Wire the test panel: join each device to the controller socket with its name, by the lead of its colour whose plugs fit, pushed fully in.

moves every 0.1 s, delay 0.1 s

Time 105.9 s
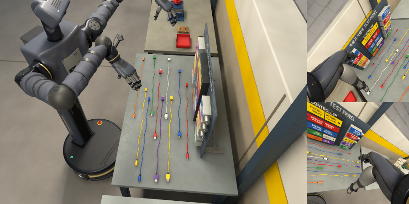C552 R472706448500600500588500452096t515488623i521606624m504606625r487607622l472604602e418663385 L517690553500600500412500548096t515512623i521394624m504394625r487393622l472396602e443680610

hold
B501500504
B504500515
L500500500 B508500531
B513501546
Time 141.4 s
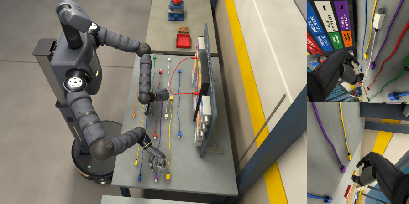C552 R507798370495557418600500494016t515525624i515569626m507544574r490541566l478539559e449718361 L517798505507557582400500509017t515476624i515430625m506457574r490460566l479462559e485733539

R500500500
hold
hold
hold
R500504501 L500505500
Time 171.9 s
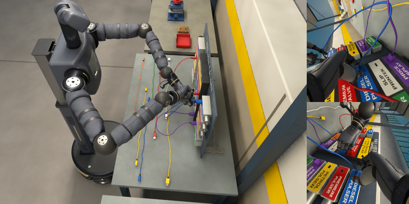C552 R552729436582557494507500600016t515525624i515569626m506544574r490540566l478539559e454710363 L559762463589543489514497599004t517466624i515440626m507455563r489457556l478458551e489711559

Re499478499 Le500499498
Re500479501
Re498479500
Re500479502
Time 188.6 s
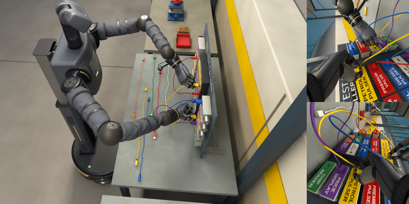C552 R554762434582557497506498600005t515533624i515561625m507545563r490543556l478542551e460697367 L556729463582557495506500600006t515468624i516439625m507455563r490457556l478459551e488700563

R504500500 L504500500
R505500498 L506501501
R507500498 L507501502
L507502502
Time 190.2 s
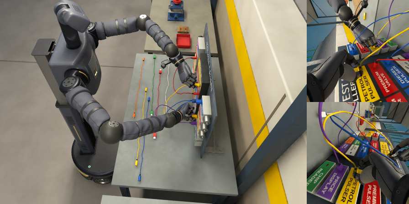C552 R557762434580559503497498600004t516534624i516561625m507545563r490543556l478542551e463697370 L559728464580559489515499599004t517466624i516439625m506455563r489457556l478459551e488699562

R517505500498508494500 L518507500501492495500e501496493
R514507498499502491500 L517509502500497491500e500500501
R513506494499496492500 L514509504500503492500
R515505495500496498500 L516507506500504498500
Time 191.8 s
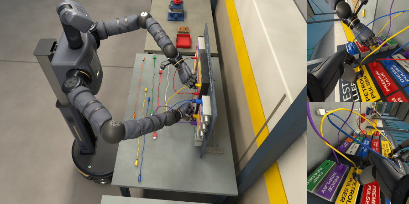C552 R556762435582558500500500600008t518532623i515565625m507545562r490543556l478542551e461696369 L558728464582557493511497599008t519468623i516435626m506455562r490457556l478459551e488694562

R483494490t500497500m500500501r500500501l500500501 L478495501t499503500m500501503r500501502l500501501e498498508
R489495490t498497500i500499500m500499505r500499504l500499503 L484497500t498503501m500501506r500500504l501503503
R495498494t498497501i500500501m500499506r500497505l501497504 L492498501t497503501m500501504r500501503l501502505
Rt498498501m500499508r500498506l500499504 Lm500502505r500502506
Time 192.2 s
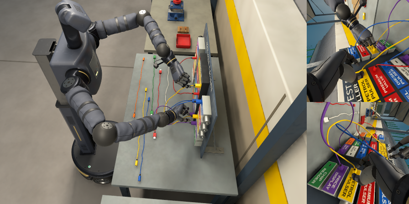C552 R549759431582557500500500600011t518529623i515566625m507544564r490542557l478541552e455693364 L549727464582557492511497599011t518471624i515433626m506456565r490458558l478460552e487693566

Rt498499501r500500504l500499502 Lm500500506r500502505l500500502
Ri500500499m500500505r500500504l500500502 Lr500501505l500500502
Rr500500502 Lt499500500m500499504r500500502
Rr500500502l501500502 Lr500500502l501500502
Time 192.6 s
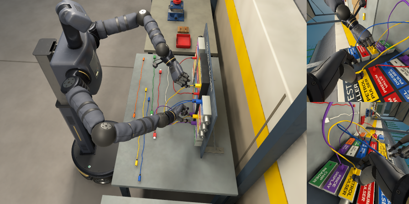C552 R548759431582557500500500600013t515527625i515566626m507543572r490541563l478539556e454693364 L548726464582557492511497599013t516473624i515433626m506457572r490460564l478461557e487693566

R498499499r500500502
R497498497l500500502 Ll500500502
R496497496l500500502
R496497496
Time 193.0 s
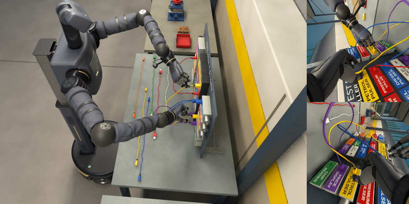C552 R548759430582558500500500600013t515527625i515567625m507543574r490540566l479539558e454693364 L548726464582557492511497599013t515473624i515433626m506457574r490460566l479461559e487693566

R496497496
R496497496
R496497496
R496498496
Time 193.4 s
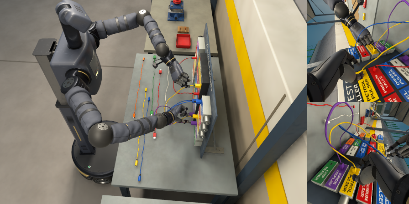C552 R546757428582557500501500600013t515527625i515567625m507543574r490540566l479539559e451692362 L548726464582557492511497599013t515473624i515433626m506457574r490460566l478461560e487693566

R496498496
R496498496
R497497496
R497497496
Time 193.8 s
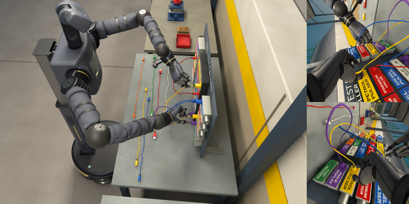C552 R545757426582557500500500600013t515527625i515567625m507543574r490540566l479539559e449691361 L548726464582557492511497599013t515473624i515433626m506457574r490460566l478461560e487693566

R496497497
R496498497
R496498496
R496498496
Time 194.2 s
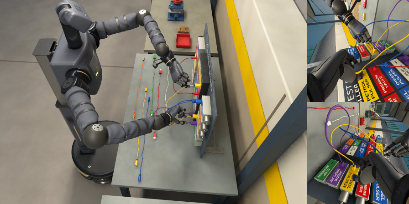C552 R543756425582557500500500600013t515527625i515567625m507543574r490540566l479539559e447690360 L548726464582557492511497599013t515473624i515433626m506457574r490460566l478461560e487693566

R496498496
R497497496
R497497496
R496498496
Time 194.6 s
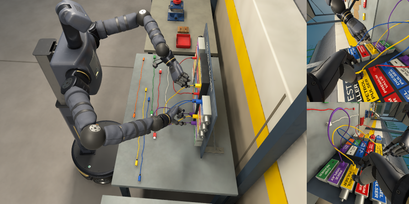C552 R542755423582557500500500600013t515527625i515567625m507543574r490540566l479539559e445690359 L548726464582557492511497599013t515473624i515433626m506457574r490460566l478461560e487693566

R496497496
R496498496
hold
hold
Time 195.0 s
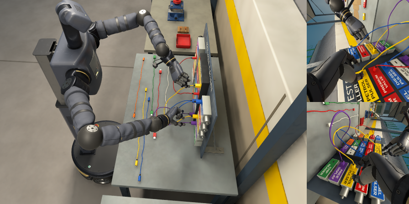C552 R540754421582557500500500600013t515527625i515567625m507543574r490540566l479539559e443689358 L548726464582557492511497599013t515473624i515433626m506457574r490460566l478461560e487693566

hold
R498499500500501500500t500498500i500502501 L498502505500499500500t500502500i500498500
R495499499500504500500 L496504510499497500500
R491498498501507498500 L493507519499495500500
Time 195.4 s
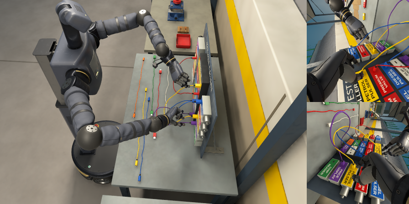C552 R540754421582557499501500600013t515527625i515567625m507543574r490540566l479539559e442689358 L548727465582557493511497599014t515473624i515433626m506457574r490460566l478461560e486693567

R488497498502510496500 L490511527500493500500
R485497497502512496500e481514490 L487514534500491500500
R483497496502514496500e478518489 L485515538500490500500
R481498496502515497500e480521491 L485516541500489500500
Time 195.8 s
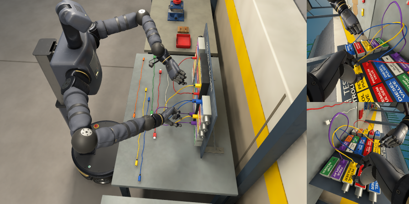C552 R535752420583554489514497599016t515525625i515569626m507543574r490540566l479539559e437691355 L544731476582557501501498600016t515475624i516431626m506457574r490460566l478461560e484698576

R482498499502515497500e485519493 L485517541500489500500
R483499504501515498500e495515497 L486517541500489500500
R484501510500515499500e508508501 L487518541500488500500
R484502517500515499500e522505507 L490519541500487500500
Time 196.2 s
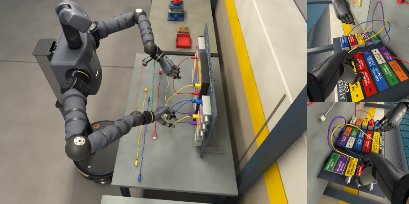C552 R527752418581551472536494593016t515525625i515569626m507543574r490540566l479539559e431699353 L537738493581557513485498599016t515475624i516431626m506457574r490460566l478461560e478704589

R485503523500515499500e535504512 L492519541500486500500
R485505527500515500500e545504517 L494521541500485501500
R485505529500515500500 L496520540500484500500
R486508529500515500500 L497521540501484500500
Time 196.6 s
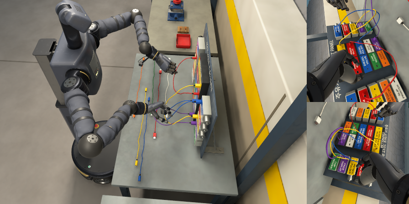C552 R520753427574551456555493583016t515525625i515569626m507543574r490540566l479539559e444701357 L533746512577557529465499594016t515475624i516431626m506457574r490460566l478461560e471710598

R488510531499515500500 L497521540501484500500e486511514
R489512533499514500500 L498522540500484500500e486508514
R490514535499513500500 L499522541500484500500
R491517536500513500500 L500522541500484500500
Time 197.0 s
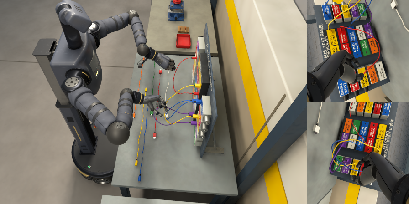C552 R514757440563551441571493570016t515525625i515569626m507543574r490540566l479539559e469705375 L532756530568557546444499583016t515475624i516431626m506457574r490460566l478461560e464715604

R492519538500513501500e537527562 L501522540500485500500
R492520539500513502500e532517565 L501522540500485500500
R492520539500513502500e531487579 L502522540500485500500
R495519534500513501500e524472579 L502523541500485500500
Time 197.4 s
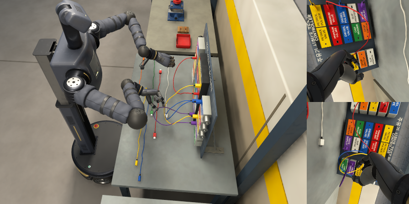C552 R510765455550552431583494555016t515525625i515569626m507543574r490540566l479539559e485715401 L531765547556557560427499568016t515475624i516431626m506457574r490460566l478461560e458719609

R500518529500513500500e513481567 L501523541500485500500
R505521522501514501500e505500547 L501523541500485499500
R509523515501514502500e501513530 L502523539500486499500
R513524509502514502500e499519518 L503523539500486500500
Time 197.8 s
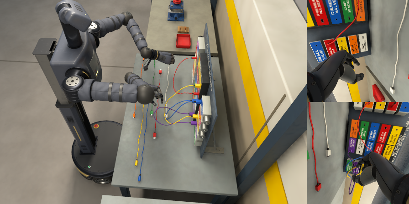C552 R509774467534552422593495538016t515525625i515569626m507543574r490540566l479539559e492709429 L531775566541557571414500551016t515475624i516431626m506457574r490460566l478461560e453722611

R515524506502514502500 L503522540500487500500
R516525505501514501500 L501524540500488500500
R516524506501514501500 L501523540500488500500
R516524505501515501500e493527515 L502523540500488500500e497503501
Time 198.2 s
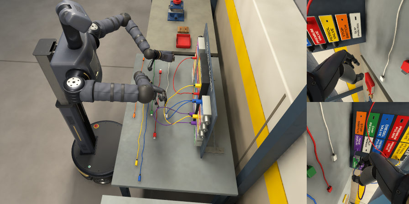C552 R515784470516555418599497517016t515525625i515569626m507543574r490540566l479539559e491718437 L532785583527557577406500533016t515475624i516431626m506457574r490460566l478461560e450725613

R516524505501514501500e491530513 L502523540500488500500e499503500
R515522503502513501500e490531511 L502521535500489500500
R512519502502511501500e490526509 L501518529500491500500
R508513502501507500500e492518508 L500512521500494500500
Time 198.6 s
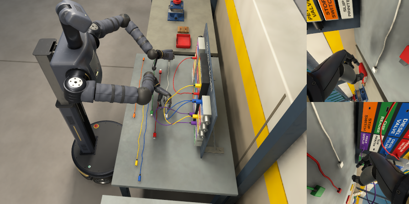C552 R520795473497556417600499495016t515525625i515569626m507543574r490540566l479539559e487730443 L532795600513557581401500516016t515475624i516431626m506457574r490460566l478461560e449727613

R505508502501504500500e495511505 L500507513500497500500
R503503500e497507501 L500503506
R502501500e498505499 L500501502500499500500
Re499504499 L500500500
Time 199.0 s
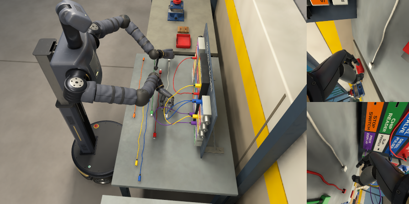C552 R523799474490557419599500487016t515525625i515569626m507543574r490540566l479539559e485736445 L532799607508557581401500510016t515475624i516431626m506457574r490460566l478461560e449728613

hold
hold
hold
R499504499500499500500 L500504500500503500500
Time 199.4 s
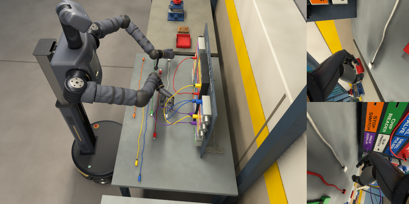C552 R523799474490557419599500487016t515525625i515569626m507543574r490540566l479539559e484737445 L532799607507557582400500509016t515475624i516431626m506457574r490460566l478461560e449728612

R499510499500497500500e496508497 L500510499500506500500
R499516499500495500500e493515495 L499517499500508500500
R500520499501495500500e492519495 L500520499500510499500
R500520499501496500500e491519496 L500520500500508499500
